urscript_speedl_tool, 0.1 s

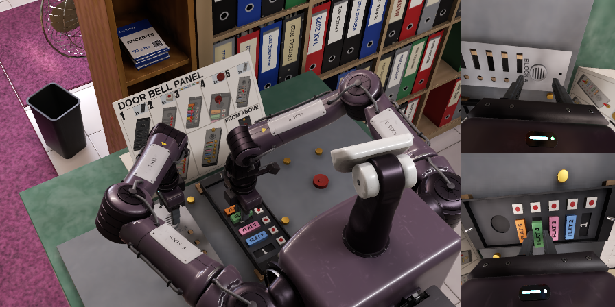R 30 1374 945, 0 100 1, 51 1 -86, 19. L -161 1349 933, 0 100 0, -51 0 86, 60. Base. Camera 1441, 0 77 64, 100 0 0

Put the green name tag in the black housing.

speedl(in_tool([0.006, 0.001, 0.024, 0.00, 0.00, 0.00]), a=5) # right
rq_move(255) # right
speedl(in_tool([0.000, 0.000, 0.000, 0.00, 0.00, 0.00]), a=5) # left
rq_move(116) # left
set_base([0.000, 0.000, 0.00])
